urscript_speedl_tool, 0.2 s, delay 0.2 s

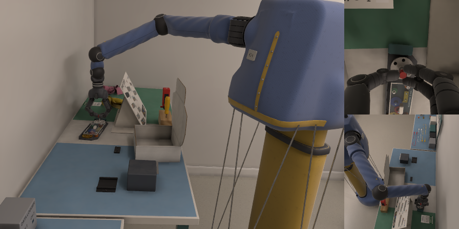R -374 617 1695, 4 100 1, 100 -4 -1, 6, tips 0 -16 158, 15 12 161, -15 12 160. Camera 666, 3 32 95, 100 -8 0

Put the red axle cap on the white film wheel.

speedl(in_tool([-0.001, 0.001, 0.018, 0.00, 0.00, 0.00]), a=5)
rq_move(252)
set_thumb([0.000, 0.000, 0.000])
set_index([0.000, 0.000, 0.000])
set_middle([0.000, 0.000, 0.000])
